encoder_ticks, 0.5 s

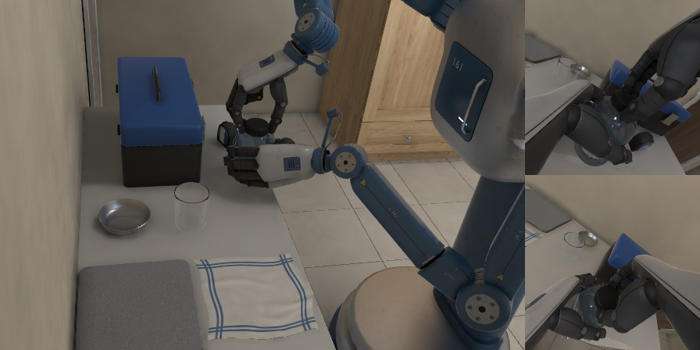R joints 114 44 -121 132 55 -73 101, 617 -156 158, 0 -3 -100, 100 -8 0, 47, tips 31 27 177, 32 99 178, 8 92 176, -14 60 82, -31 59 75. L joints 9 11 -45 121 -10 -50 100, 621 -163 82, 32 -87 -38, -94 -34 -1, 102, tips 23 0 178, 29 -122 178, 6 -126 178, -18 -127 173, -39 -123 155. Torso joints 332. Camera 950 1039 864, -24 -79 -57, -97 22 11
3346,2545,676,3554,2676,1214,3194,47,31,27,177,32,99,178,8,92,176,-14,60,82,-31,59,75,2154,2178,1541,3428,1936,1476,3187,102,23,0,178,29,-122,178,6,-126,178,-18,-127,173,-39,-123,155,332

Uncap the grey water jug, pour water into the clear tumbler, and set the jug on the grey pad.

3390,2642,610,3514,2778,1571,2647,32,21,68,165,31,76,172,9,77,171,-15,61,81,-30,58,74,2165,2190,1536,3424,1963,1487,3181,88,17,-37,179,29,-95,176,6,-111,176,-18,-119,172,-38,-118,156,332
